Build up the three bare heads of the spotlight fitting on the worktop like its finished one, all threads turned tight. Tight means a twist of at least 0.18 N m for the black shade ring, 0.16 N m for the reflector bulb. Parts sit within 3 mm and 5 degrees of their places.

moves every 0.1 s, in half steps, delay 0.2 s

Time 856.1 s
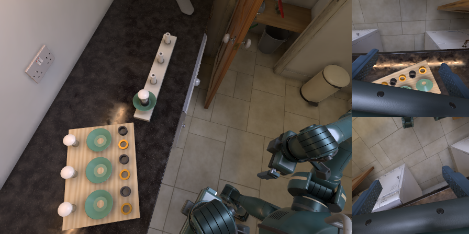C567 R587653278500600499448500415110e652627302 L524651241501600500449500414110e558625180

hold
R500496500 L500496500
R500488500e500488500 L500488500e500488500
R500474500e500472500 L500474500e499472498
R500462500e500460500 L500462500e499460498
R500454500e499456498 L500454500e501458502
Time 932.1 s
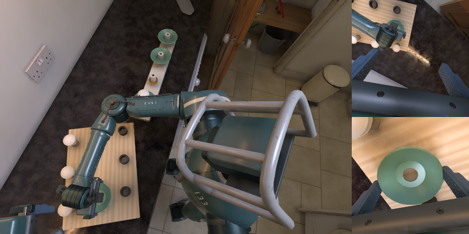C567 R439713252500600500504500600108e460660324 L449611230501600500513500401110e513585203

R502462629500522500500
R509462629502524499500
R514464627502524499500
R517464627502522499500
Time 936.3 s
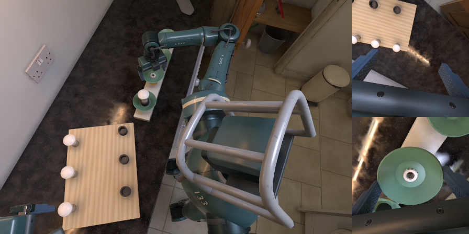C567 R489701389500600499587500550108e563644398 L449611230501600500513500401110e512585203

R500540500
R500530500
R500516500
R500506500
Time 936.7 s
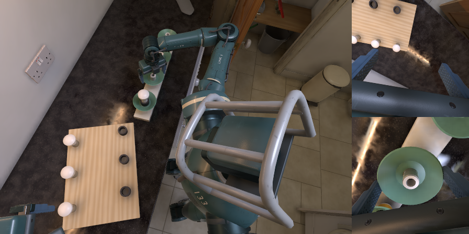C567 R488708389500600499587500550108e563644398 L449611230501600500513500401110e512585203

hold
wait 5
R500490500
R500476500
R500460500e504508500
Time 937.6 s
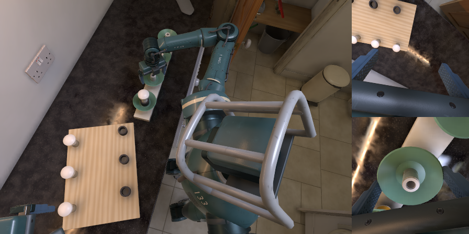C567 R488709389500600499587501550108e562644398 L449611230501600500513500401110e512585203

R499446498500496500500
R492420493500482500500
R484402484502464499494
R472418470501436497500e451510515
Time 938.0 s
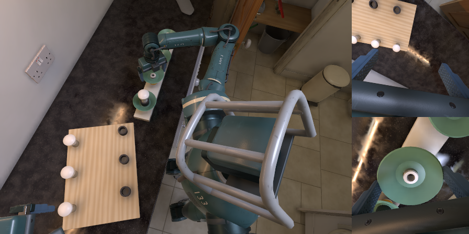C567 R488701389500600499586500551108e563645398 L449611230501600500513500401110e512585203

R462448459499410498490e439518517
R456476453499396498500
R457492450499392498490
R459500450501392497500
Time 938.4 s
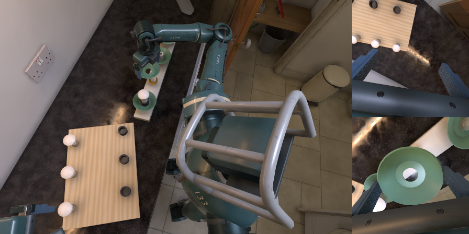C567 R483684384500600500556500583107e554646400 L449611230501600500513500401110e512585203

R461502449500392500500
R464502447500394500500
R465500444499392498500
R466500446499392498500
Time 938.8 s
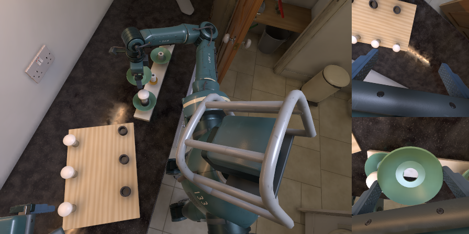C567 R474683373500600500480500598107e541648402 L449611230501600500513500401110e512585203

R467500443500392500500
R469500444500394500500
R473498442500394500500
R474498439500392500500
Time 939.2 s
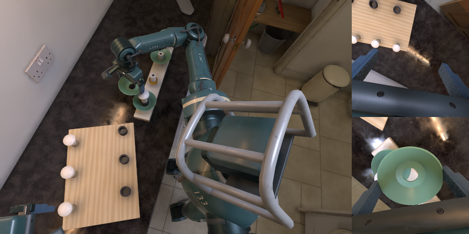C567 R467683361500600500415500553107e527649402 L449611230501600500513500401110e512585203

R476500438500394500500e436506483
R478500439500394500500e438502482
R481500440500394500500e437502477
R483500439500392500500e440506473
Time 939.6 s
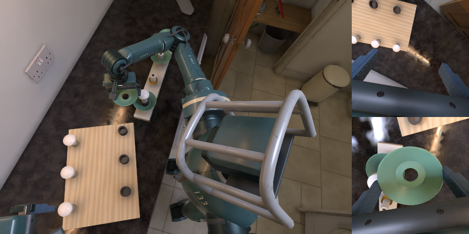C567 R462683349500600500403500477107e513652398 L449611230501600500513500401110e513584203

R483504439500392500500e444506472
R484518438500392500500
R487536439500396500500
R493560449500416500500
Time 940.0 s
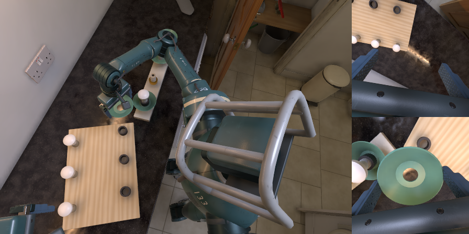C567 R458683336500600500448500415107e501653393 L449611230501600500513500401110e512585203

R496576463501438502500
R498582480501462502500
R499580489500480500500
R500568496
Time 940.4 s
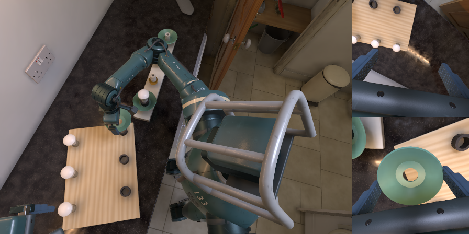C567 R456695325500600500508500400107e493658388 L449611230501600500513500401110e512585203

R500550500
R501528502
hold
hold
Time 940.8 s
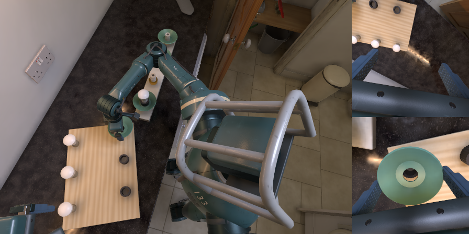C567 R455709324500600500517500401107e494662388 L449611230501600500513500401110e512585203

hold
R500478500500500500507
R500454504500502500500
R501426515500508500500
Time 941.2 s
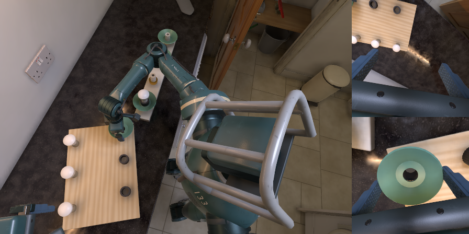C567 R456711324500600500517500401107e494663388 L449611230501600500513500401110e512585203

R504406528500518500500
R509402550500532500500
R516414571500544500500
R525434591500556500500
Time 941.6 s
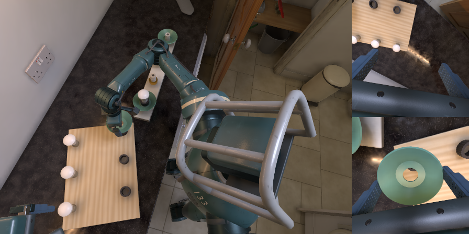C567 R456696327500600500510500401108e495658389 L449611230501600500513500401110e512585203

R533454603502564499500
R540472611502570499500
R548484613500574500500
R555492609500574500500
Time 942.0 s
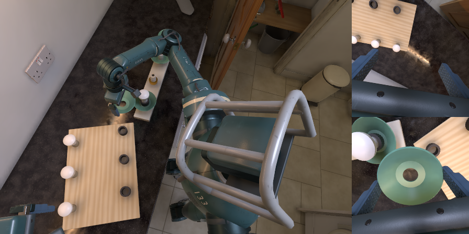C567 R460683342500600499478499402108e509652397 L449611230501600500513500401110e512585203

R561494604502572499500e617486514
R563496600502570499500e611494503
R567502593502568499500e613486493
R565520583502562499500e612472485
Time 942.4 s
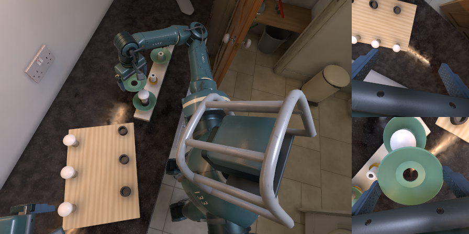C567 R470680365500600499431499428108e535648402 L449611230501600500513500401110e512585203

R559536566503552501500e593476479
R540554544503536501500
R523566526500522500500
R510562510
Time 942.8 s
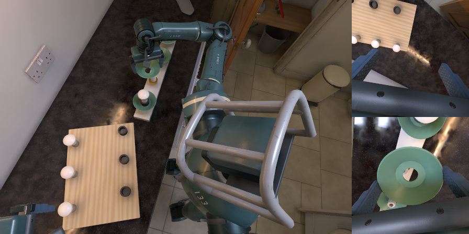C567 R484683384500600500405500469108e557644399 L449611230501600500513500401110e512585203

R504546503
R500524500
hold
hold
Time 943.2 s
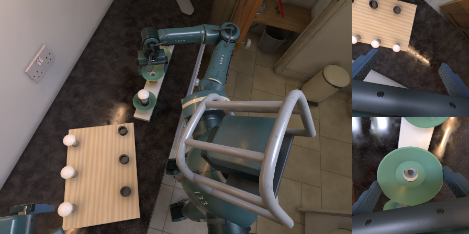C567 R489696388500600500401500483108e563643398 L449611230501600500513500401110e512585203

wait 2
R500502504
R500508509
R501510506
R501510502
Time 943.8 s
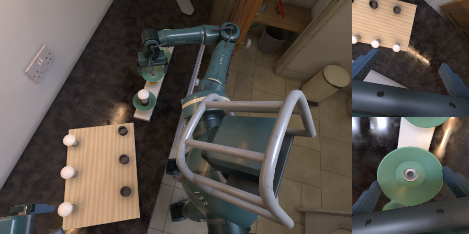C567 R488697389500600500402500483108e563643398 L449611230501600500513500401110e512585203

R500512500
R500512500
R500508500
hold
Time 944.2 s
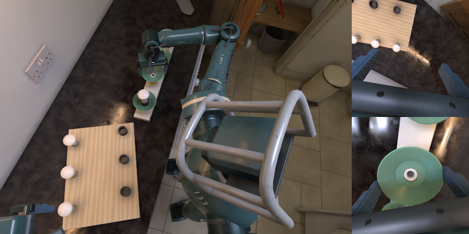C567 R489700390500600500401500483108e563643397 L449611230501600500513500401110e512585203

hold
hold
R500518500
R500536500
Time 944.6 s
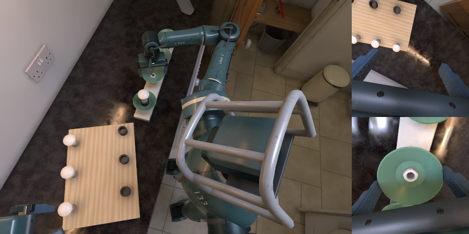C567 R489701390500600500401500483108e563643397 L449611230501600500513500401110e512585203

R500538500
R500530500
R500518500
hold
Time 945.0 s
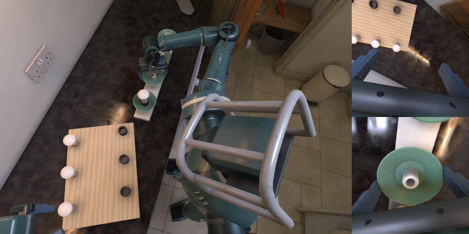C567 R489707390500600499401500483108e563642398 L449611230501600500513500401110e512585203

hold
R500502500500500500510
hold
hold
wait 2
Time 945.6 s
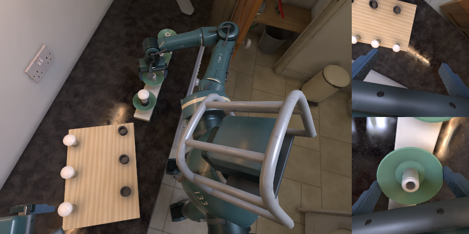C567 R489709390500600500401500483108e562642398 L449611230501600500513500401110e512585203

hold
hold
R500482500e504508500
R500464500
R499460498
